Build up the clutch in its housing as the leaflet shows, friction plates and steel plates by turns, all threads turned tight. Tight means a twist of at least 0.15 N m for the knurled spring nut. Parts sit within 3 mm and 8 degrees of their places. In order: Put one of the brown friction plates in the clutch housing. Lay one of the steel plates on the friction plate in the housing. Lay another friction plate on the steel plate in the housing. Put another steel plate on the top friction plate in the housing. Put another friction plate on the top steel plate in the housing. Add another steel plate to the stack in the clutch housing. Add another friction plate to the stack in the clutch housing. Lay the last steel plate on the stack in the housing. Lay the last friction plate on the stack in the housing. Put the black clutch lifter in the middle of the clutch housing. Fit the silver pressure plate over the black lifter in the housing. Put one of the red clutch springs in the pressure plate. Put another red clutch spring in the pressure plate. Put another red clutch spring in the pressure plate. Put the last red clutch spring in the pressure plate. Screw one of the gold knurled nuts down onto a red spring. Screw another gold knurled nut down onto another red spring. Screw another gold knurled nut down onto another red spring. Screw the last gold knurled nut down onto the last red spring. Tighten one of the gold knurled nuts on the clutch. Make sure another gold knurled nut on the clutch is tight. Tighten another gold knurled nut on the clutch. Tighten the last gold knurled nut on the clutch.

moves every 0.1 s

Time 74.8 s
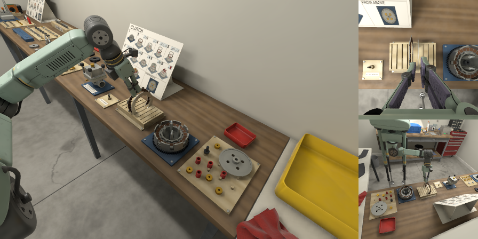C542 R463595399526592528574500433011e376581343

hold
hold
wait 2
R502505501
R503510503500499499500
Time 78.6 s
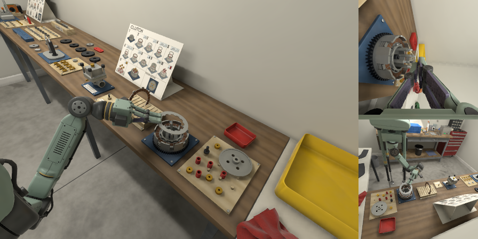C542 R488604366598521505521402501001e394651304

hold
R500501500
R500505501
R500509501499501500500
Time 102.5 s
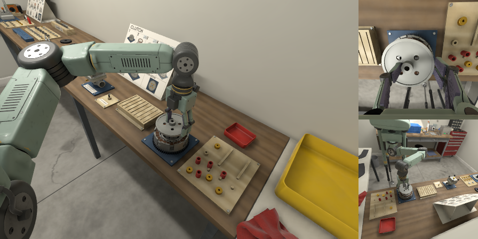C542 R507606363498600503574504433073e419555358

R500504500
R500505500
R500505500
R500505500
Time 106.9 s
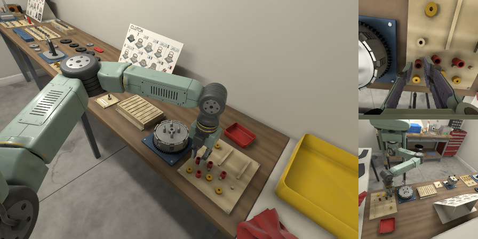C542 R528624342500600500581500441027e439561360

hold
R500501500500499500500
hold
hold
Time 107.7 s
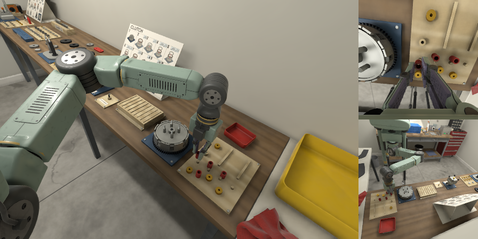C542 R526614344500600501581500441016e438558359

R482449523500502500500
R476453529500503500500
R469466538500504501500
R464482545500505501500
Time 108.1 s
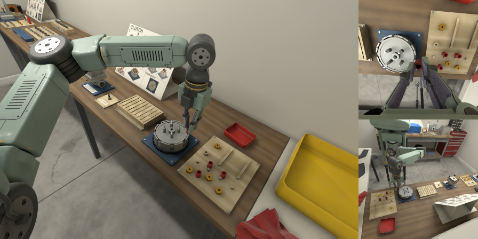C542 R515597357500600500578500437016e427550358

R463495547500505501500
R464502545500504500500
R475509531501503500500
R487514516501502500500
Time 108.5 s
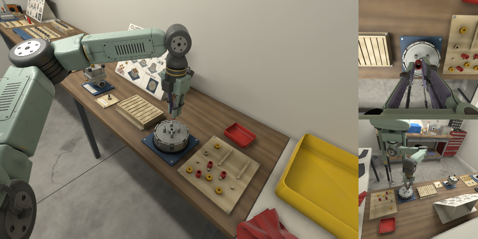C542 R503599373501600500574500433016e415553357

R495512506
R499506502
hold
hold
hold
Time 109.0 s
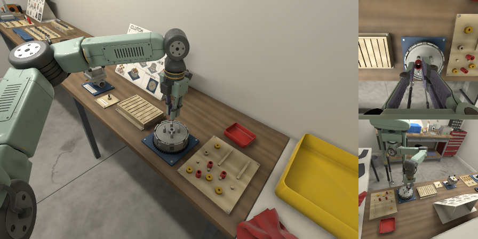C542 R502601374500600501574500433016e414554357

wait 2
R500501500
R500502501
R500504501
R500505500
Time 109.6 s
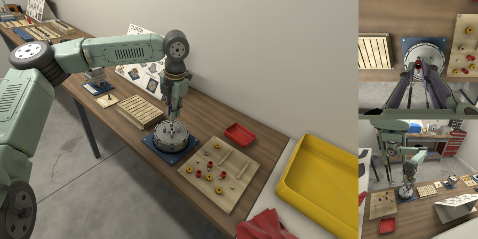C542 R502602374501600501574500433016e414555357

R500505500
R500506500
R500506500
R500505500e502507502
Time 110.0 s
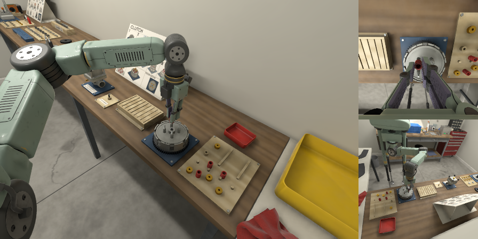C542 R502605374500600500574500433016e414556358

R500505500e502507502
R500506500e501504501
R500506500
R500505500
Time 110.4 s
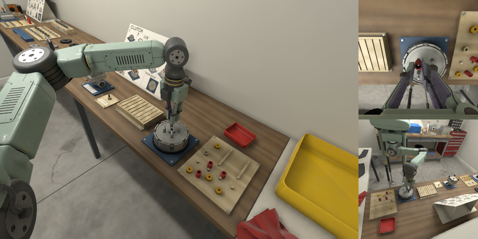C542 R502608374500600501574500433016e414558358

R500506500
R500506500
R500506500
R500505500
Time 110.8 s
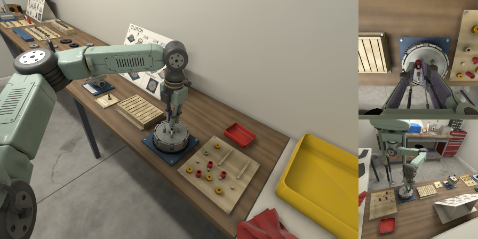C542 R502610374500600500574500433016e413560358

R500506500
R500505500500500501510
R500503500500501501507
R500501500
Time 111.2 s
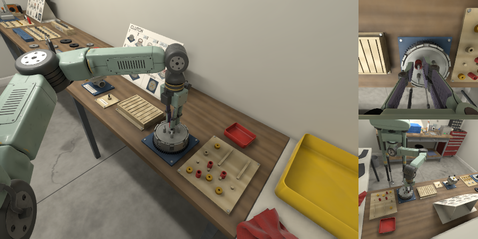C542 R502611374500600501574501432023e414560358

hold
hold
hold
hold
R500489500
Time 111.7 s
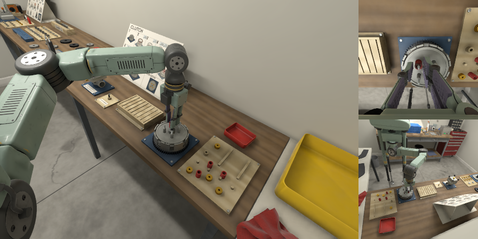C542 R502611374500600500573501432023e414560358

R502478497
R509475484
R517480469500500500504
R523488457
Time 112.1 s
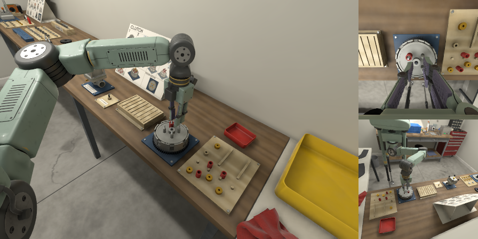C542 R507602365500600501574501432023e417555358

R527495450
R527500449
R527503449499500500500
R526510450
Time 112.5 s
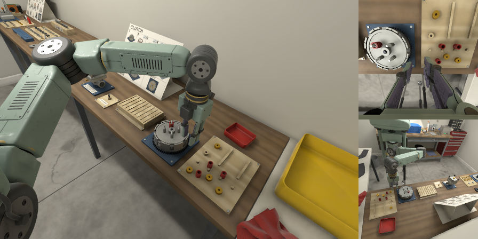C542 R519602344500600501574501432027e428551358

R524518454
R520528463e527512502
R515535472
R509532484
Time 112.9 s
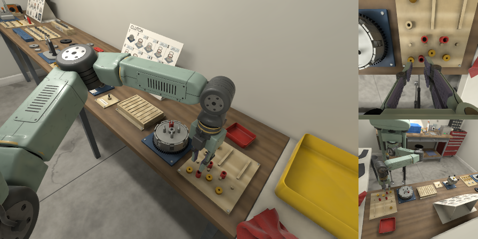C542 R526614329499600500573501432027e440555358

R504524493
R501513498
hold
hold
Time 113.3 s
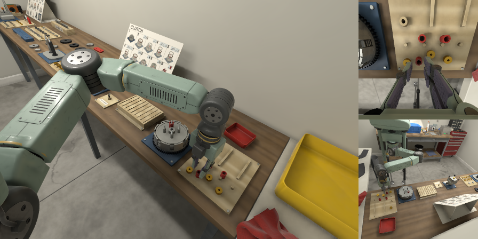C542 R527619328500600500574500432027e442558359

hold
R501504500500501500500
R501509500500502499500
R501512500
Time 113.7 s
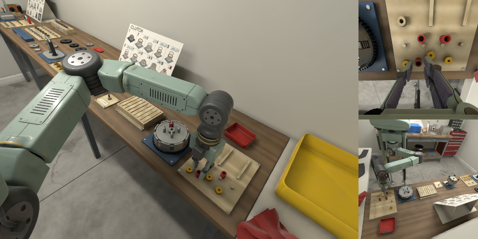C542 R527621328500600500572500431027e442559359

R500511500
R500507500
R500504500500500500485
R500501500500499500500
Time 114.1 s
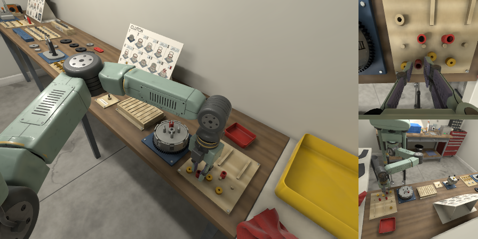C542 R527624328500600500572500431023e442560359

hold
hold
hold
R500493500
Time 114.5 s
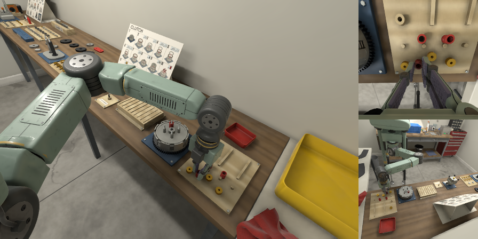C542 R527624328500600500573500432017e442560359

R499483501
R495469507
R489459514
R483452521
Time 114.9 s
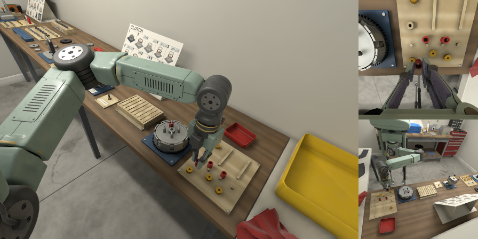C542 R524610332501600500573499431017e438555359

R477454526
R471465535500499501500e468492498
R466479541
R464491545
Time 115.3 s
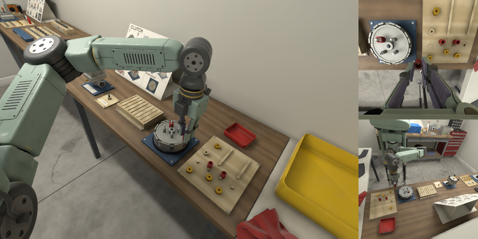C542 R511597347501600500573499432017e425551358

R463498546
R464501545
R468503540
R478509526
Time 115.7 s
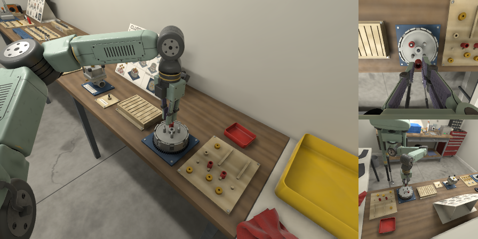C542 R497598365500600500574499432017e410554356

R488514514
R497512505
hold
R500501500
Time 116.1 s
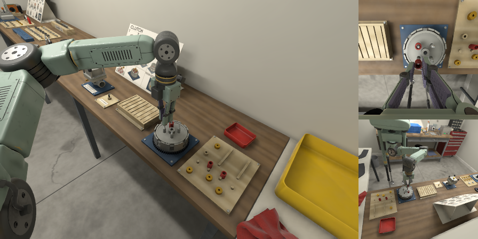C542 R495602367500600500573500432017e407556356

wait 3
R500501499500499500500
R500502499
R500504500
R500506500
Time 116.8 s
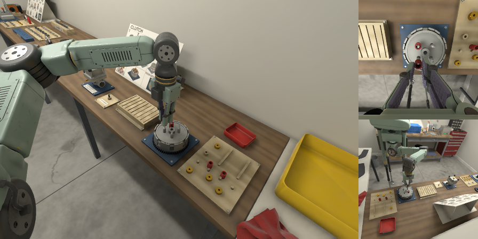C542 R495602367500600500574500433017e407556356

R500506500
R500506500
R500506500
R500506500
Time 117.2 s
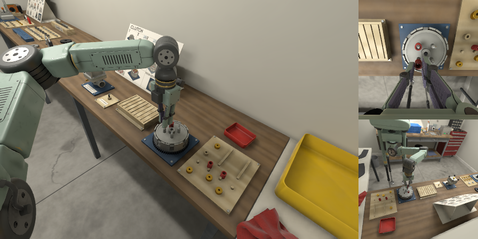C542 R495605367500600500574500433017e407557356

R500505500
R500505500
R500505500
R500506500
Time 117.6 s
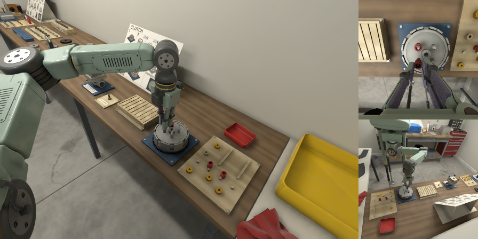C542 R495607367500600500574500433017e406559356

R500506500
R500506500
R500505500
R500505500
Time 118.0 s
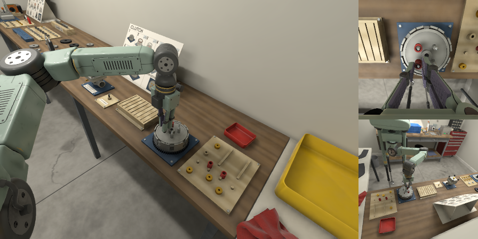C542 R495610367500600500574500433017e406560357

R500505500
R500504500500500500510
R500502500500501500506
hold
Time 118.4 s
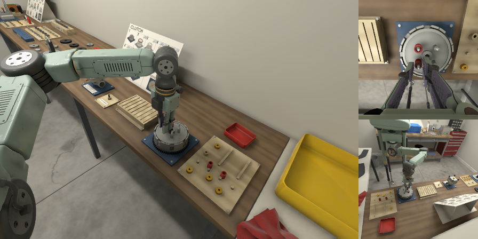C542 R495611367500600500574500432023e406560357

hold
hold
hold
R500489500
R503478498
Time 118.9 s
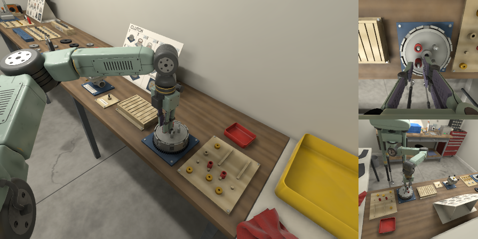C542 R496608367500600500573500432023e406560357

R515475490
R529479480500500500504
R541488473
R547495469e547496506
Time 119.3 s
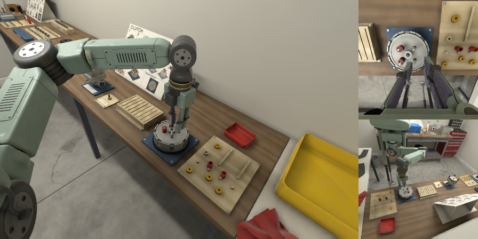C542 R509601358500600500573500432027e417554358

R548501468e549498504
R549503467
R545509469
R542518472
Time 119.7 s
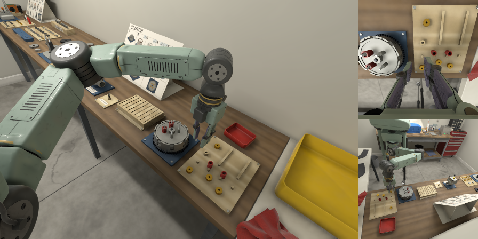C542 R528604344499600500573501432027e438553358

R535529477
R527536482
R515532490
R506523497
